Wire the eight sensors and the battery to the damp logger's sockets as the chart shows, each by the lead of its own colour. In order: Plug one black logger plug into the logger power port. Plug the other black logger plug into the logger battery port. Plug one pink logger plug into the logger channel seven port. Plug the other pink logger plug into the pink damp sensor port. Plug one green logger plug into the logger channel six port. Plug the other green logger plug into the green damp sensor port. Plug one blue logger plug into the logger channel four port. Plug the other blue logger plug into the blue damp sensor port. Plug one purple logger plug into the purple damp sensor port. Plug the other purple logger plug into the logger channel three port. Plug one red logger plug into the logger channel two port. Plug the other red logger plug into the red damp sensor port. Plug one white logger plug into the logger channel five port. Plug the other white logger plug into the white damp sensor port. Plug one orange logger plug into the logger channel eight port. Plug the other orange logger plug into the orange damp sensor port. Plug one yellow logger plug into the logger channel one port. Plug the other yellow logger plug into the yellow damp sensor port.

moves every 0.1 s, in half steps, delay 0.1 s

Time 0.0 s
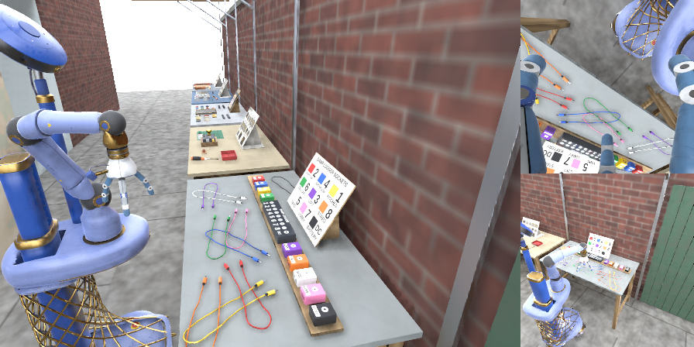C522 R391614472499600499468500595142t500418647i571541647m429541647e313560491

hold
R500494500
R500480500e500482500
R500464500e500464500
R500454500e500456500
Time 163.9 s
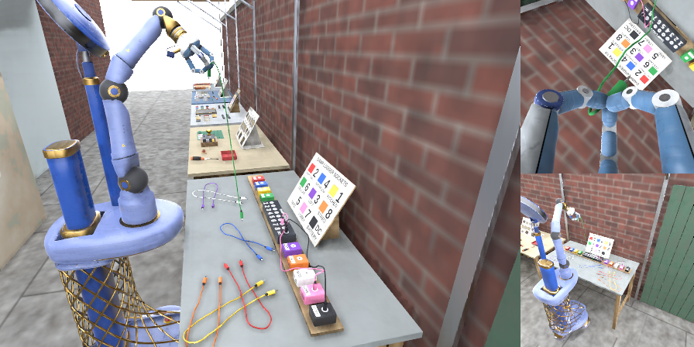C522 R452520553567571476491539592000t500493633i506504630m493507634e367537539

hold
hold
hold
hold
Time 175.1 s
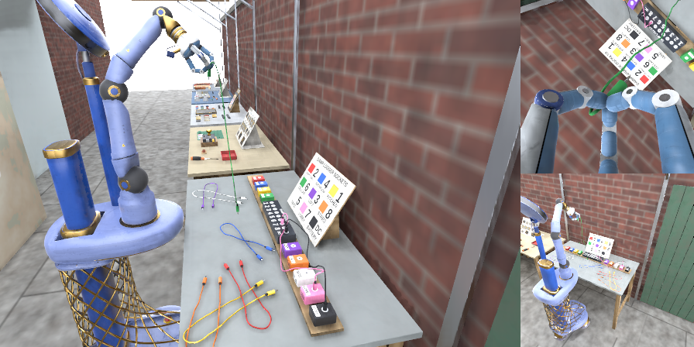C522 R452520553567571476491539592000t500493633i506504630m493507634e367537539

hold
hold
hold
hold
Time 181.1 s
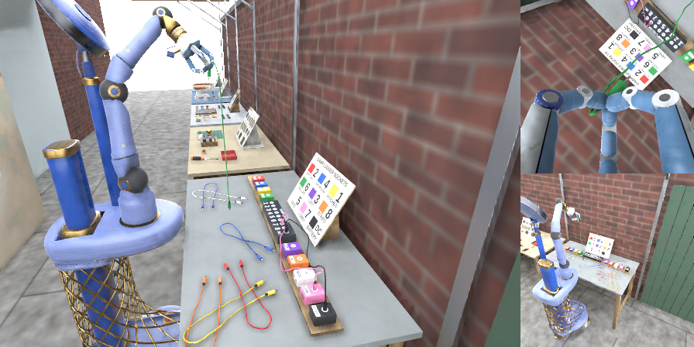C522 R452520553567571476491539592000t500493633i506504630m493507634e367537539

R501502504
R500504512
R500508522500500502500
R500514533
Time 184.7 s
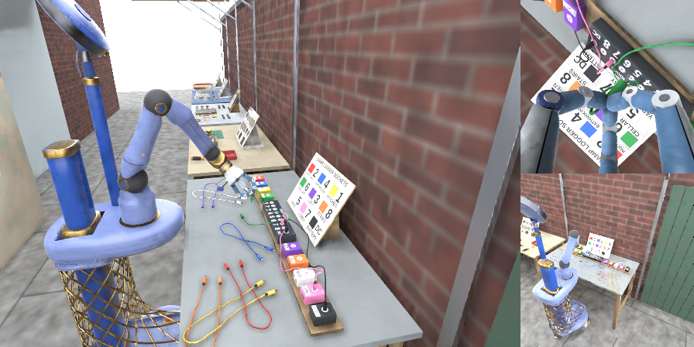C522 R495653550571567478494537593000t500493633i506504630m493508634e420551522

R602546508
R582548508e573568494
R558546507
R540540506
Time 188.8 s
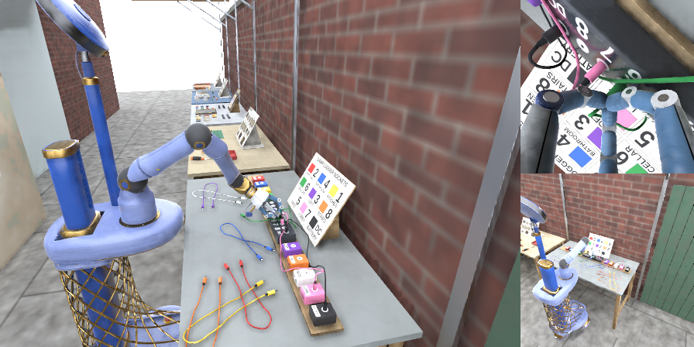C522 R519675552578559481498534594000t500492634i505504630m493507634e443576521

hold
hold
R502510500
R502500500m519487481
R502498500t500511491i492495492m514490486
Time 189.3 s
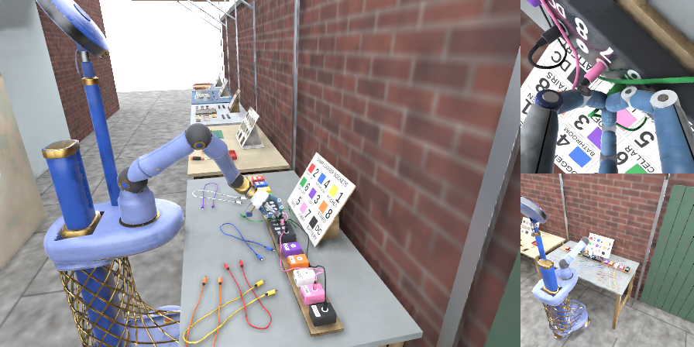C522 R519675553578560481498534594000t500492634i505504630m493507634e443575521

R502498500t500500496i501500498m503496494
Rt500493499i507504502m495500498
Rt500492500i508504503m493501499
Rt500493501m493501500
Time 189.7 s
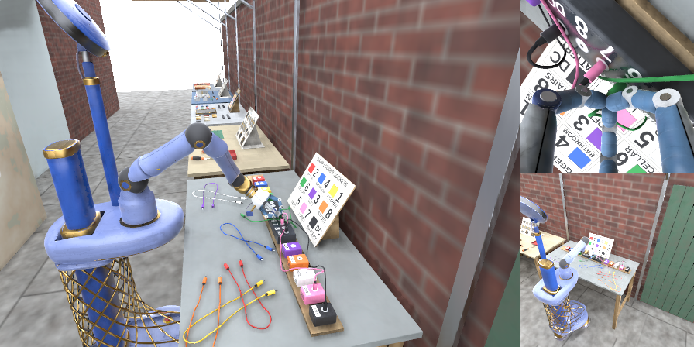C522 R519675553578560481497534594005t500488632i508505630m491507632e443575521

Rt500497500i505503502
Rt500500499i504502502m499500500
Rt500498500i504502501m498501500
Rt500496500i505503500m496503500
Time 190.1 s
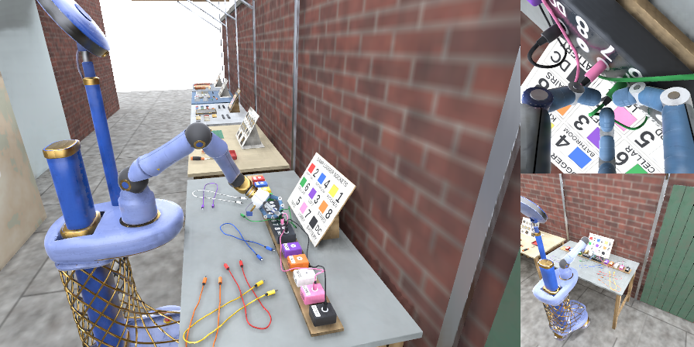C522 R519675553578560481497534594016t500484632i514508632m486508632e443575521

Ri506503500
Ri506503501
R498500500t500499500i506503502
R496496501i506503502
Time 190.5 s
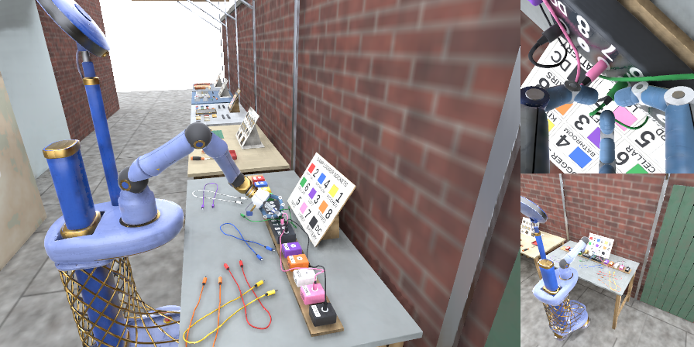C522 R519675552578560481497534594023t500480632i516509631m482510632e443574521

R491488502i506503502
R485474505504500503500i505503502e483478493
R476458508507500505500i500500501e470462488
R468448510514502513500i497499500
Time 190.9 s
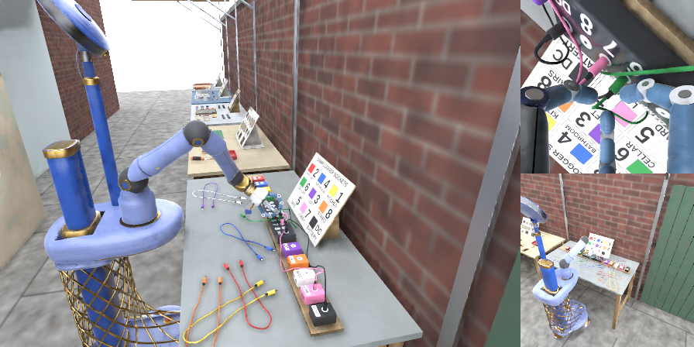C522 R517671553577561482497532595028t500480632i522512633m482511632e439569520

R463444513523504521500i496498499
R458448516531504528500
R458454518538506536500
R460464519539508540500e456472463
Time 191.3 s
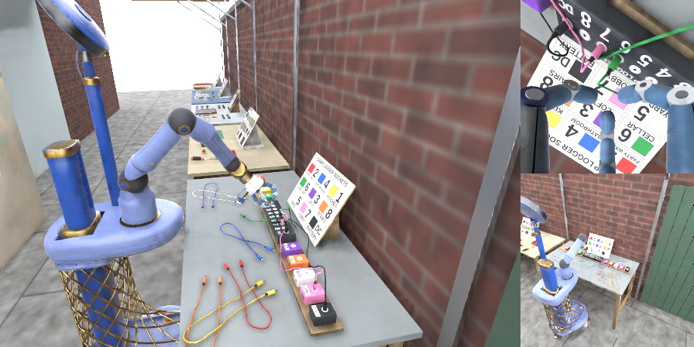C522 R507660556565576492496514599025t500479633i518511633m482511632e425556516

R463472521540508544500e479500441
R465484522538508546500e501526429
R465492522538510548500e520546427
R465502522535512550500e532560431
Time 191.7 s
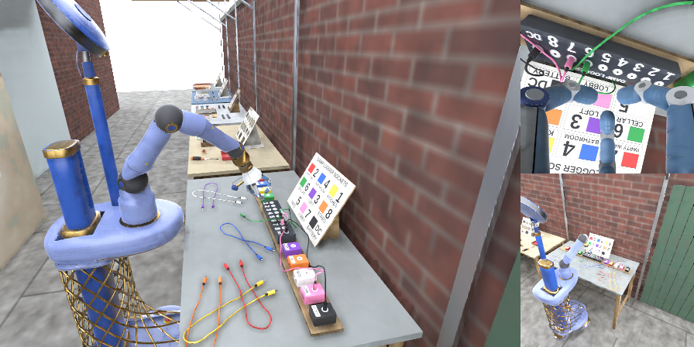C522 R498655561538592511504486599025t500479633i518510632m482511632e424560503

R467512522533512551500e542570443
R469526525529512550500e547576458
R469536525527512552500
R469548525524512554500
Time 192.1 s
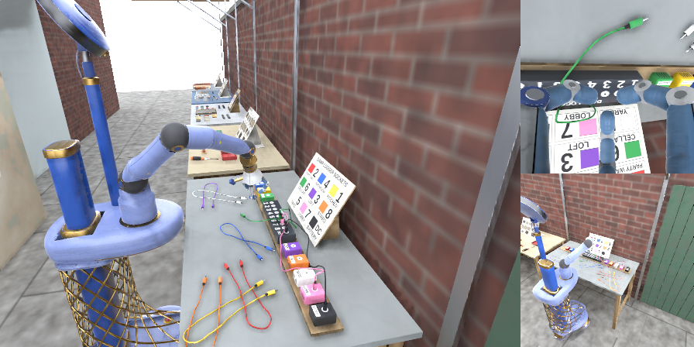C522 R490659567505595530523469592025t500479633i518510632m482511632e433575494

R469558525520510553500
R471568525515508548500
R475572524513506539500
R478568520509506526500
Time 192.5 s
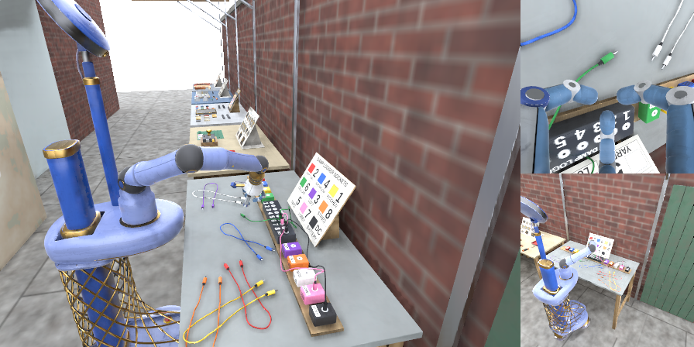C522 R483672572474586543541469586025t500479633i518510632m482511632e444593494

R482556517503504515500
R488538512501502506500
R493522507
R498508502
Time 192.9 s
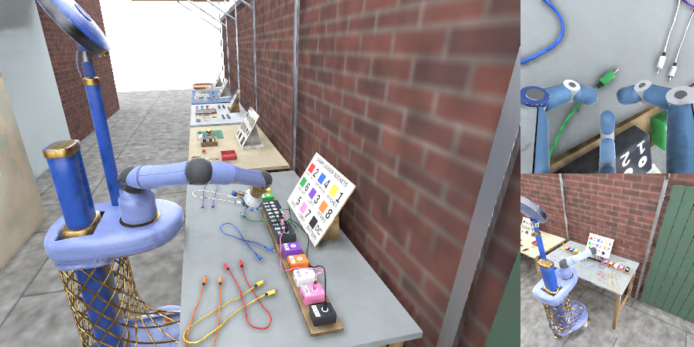C522 R479682576466582547546471584025t500479633i518510632m482511632e446599495

R498502500
hold
hold
R497510506500498500500e504514501
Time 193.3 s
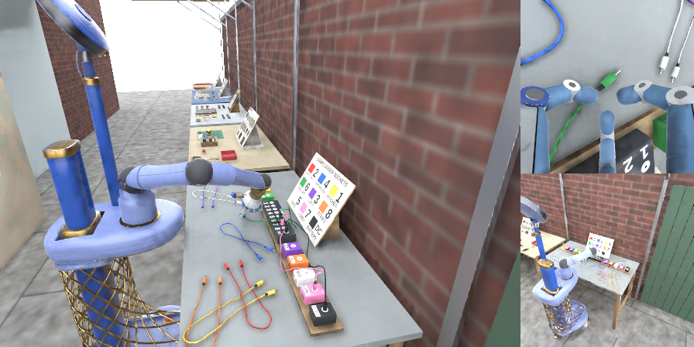C522 R479684576466582547546471584025t500479633i518510632m482511632e446600495

R493522515
R492532521500496500500
R490538520
R493536515
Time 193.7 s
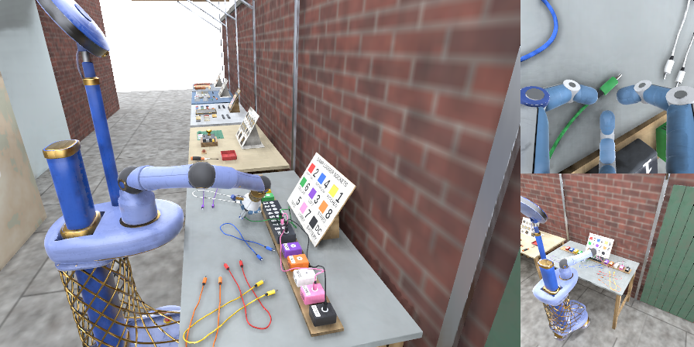C522 R477690580465582546544471585025t500479633i518510632m482511632e449605498

R497528507
R497520504
R500512502t500502500i498499500m502499500
R500512502t500504501i496498500m504497500
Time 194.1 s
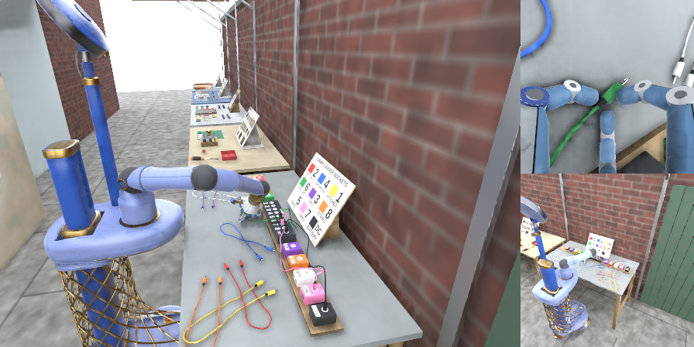C522 R476694581465582546544472585024t500481632i517510632m483511632e450606499

R500514502
Rt500504501i496497500m503497500
Rt500504501i496497500m503497500
R501512504i496497500m503497500
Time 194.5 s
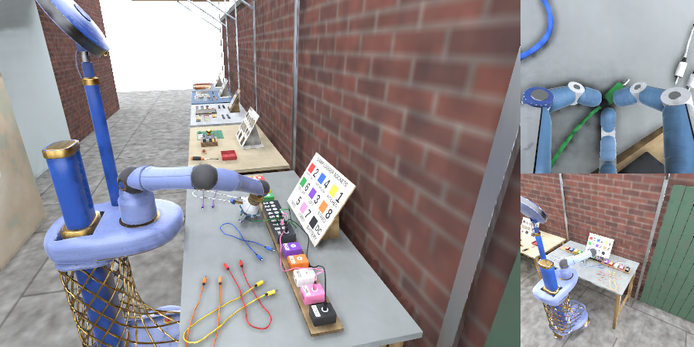C522 R476694580465582545544472585014t500485632i513507633m487509632e450606499

Rt500504501i499500500m503497501
Rt500504500m503497500
Rt500504500m503497500
R500506502t500499500i500500501m504497500
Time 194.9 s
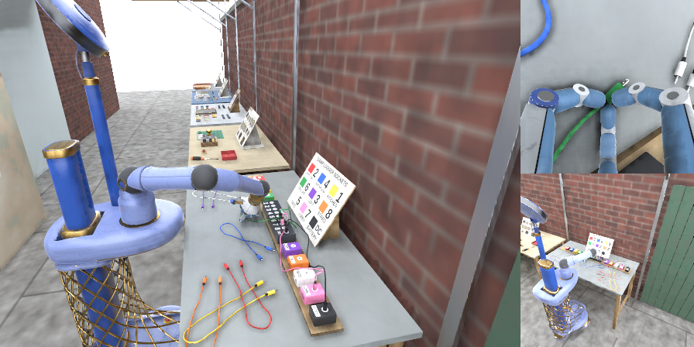C522 R477694581465582546544472585009t500489633i513508632m491507633e450606499

R500500502t500503498i495497498m504496497
R500490502i495497497
R498476500
R498460500t500504498i497498498m504496496
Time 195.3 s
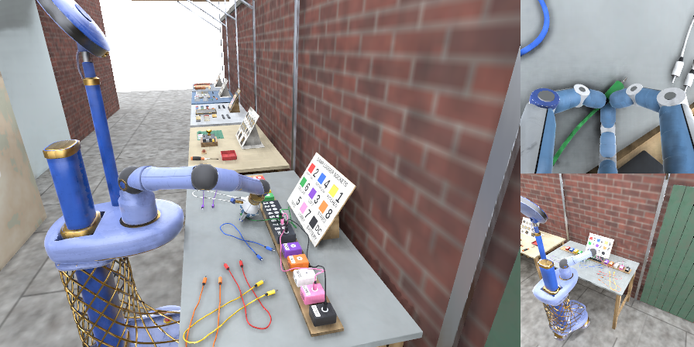C522 R477692581465582546544471585005t500489632i510505630m492506633e449605499

R500450500t500505498i497498499m505496496
R500456500t500505497i496498498m506495495
R500470500t500506496i496498498m507495494
R500484500t500506496i496498498m508494494
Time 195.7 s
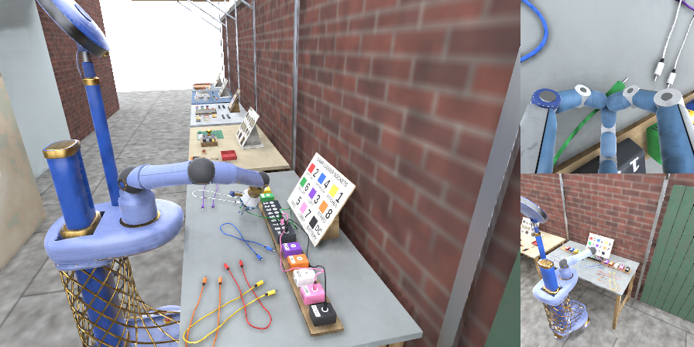C522 R476683581466582546544471585002t500491632i507504629m492506633e447599498

Rt500507496m508493493
Ri496498497m509493492
Rt500508495i495497497m510492492
R500498500i494497496m511491491
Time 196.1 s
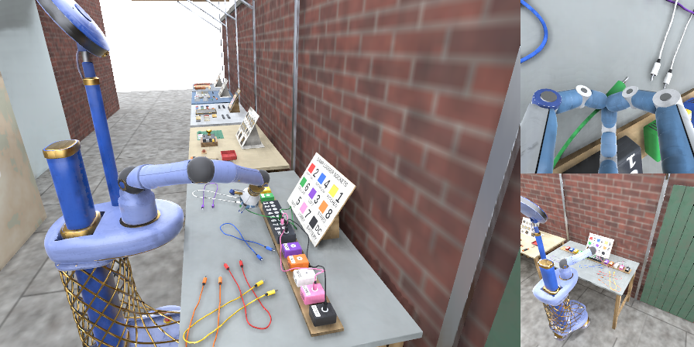C522 R476682581465582546544471585001t500491632i506504629m493507633e447599498

R498488502499498496500t500509494i494496495m511491490e497494495
R493476505498498491500i493496495m512490490
R488462508495496483500
R485446515491494474500
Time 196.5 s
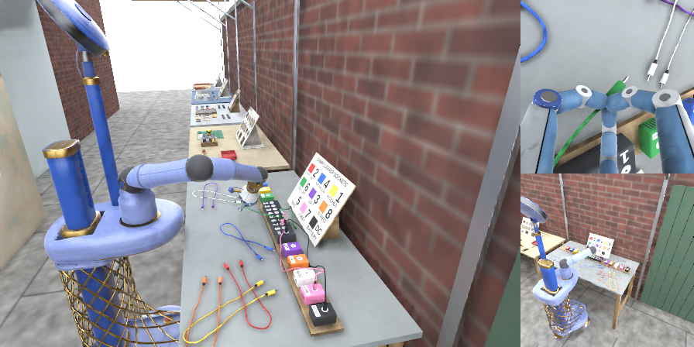C522 R475677582470585544541470586001t500492633i506503629m493507633e445593497

R484436521487490463500t500510493i492495494m513490489
R485434528484488454500
R491440535483486450500
R497452538479486451500
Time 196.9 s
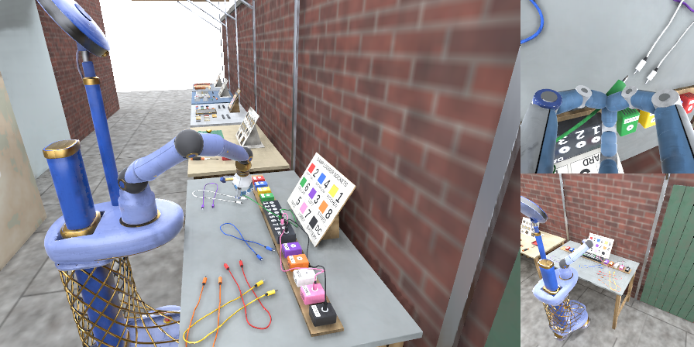C522 R474664587497594533523469592001t500492633i506503630m493507634e436571505

R504464542475486450500e452416589
R509472547475486452500t500512492i490494493m514489487e457436598
R519482549470486454500t500513491i489494491m516488485e465454607
R527492550468486453500t500514489i487493489m518487482e477474610
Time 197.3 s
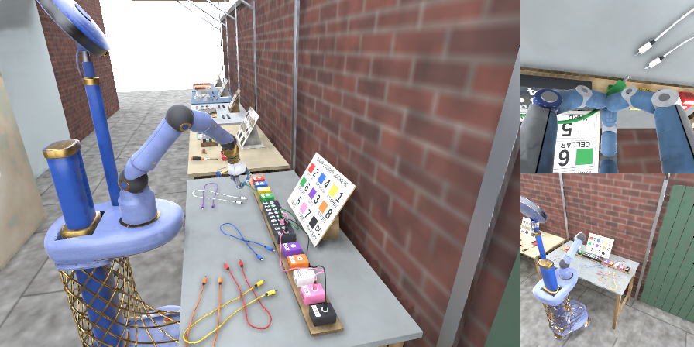C522 R477658596528595515503483599000t500492633i506503630m493507634e427556526

R535502552466486453500t500514489i487492489e493498609
R543510551464488454500e510520606
R551520551461490458500e525544605
R560530550461490458500e533562606
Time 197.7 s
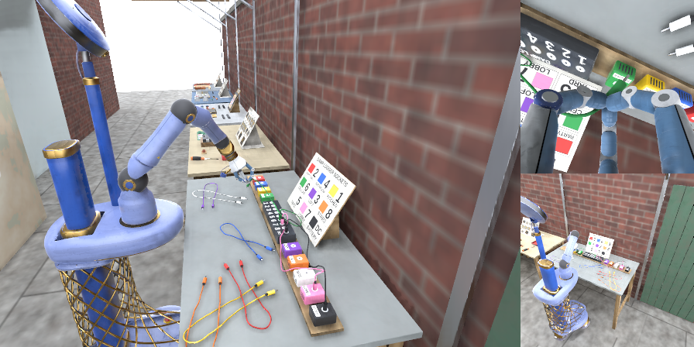C522 R487659607557582496492510599000t500492633i506503630m493507634e428560548

R565538545466492463500
R566542537471496470500
R560540528479498480500t500514489
R549532520488498488500
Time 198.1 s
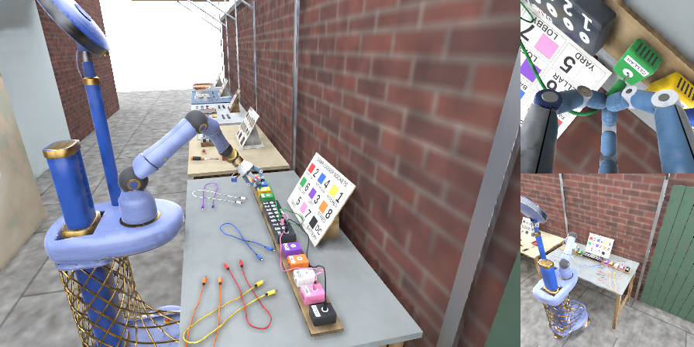C522 R501667616573567484492532594000t500492633i506504630m493507634e434575566

R533522510
R520516504
R510510500t500513491i489493491m516488485
Rt500511493i491495494m513489488
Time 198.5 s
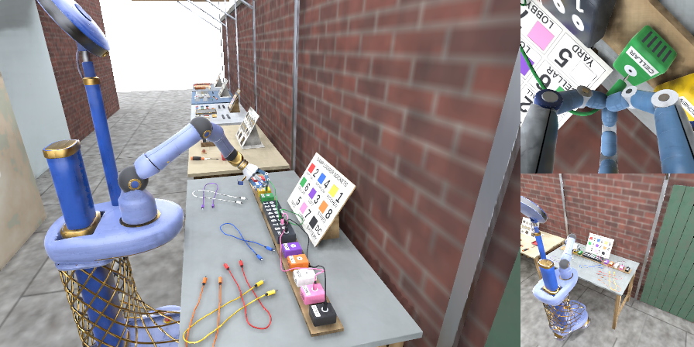C522 R506670617575564483492534594000t500492633i506504630m493507634e436580569

Ri491495493
Rt500511492m514489487
Ri491494493
hold
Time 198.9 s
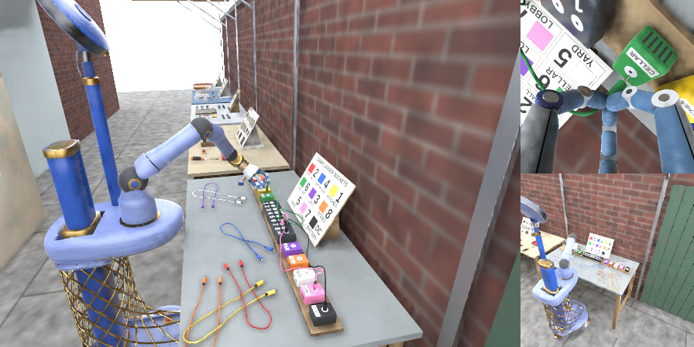C522 R506670617575564483492534594000t500492634i506504630m493507634e436580569

hold
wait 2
R497486493
R494466487
R492438476
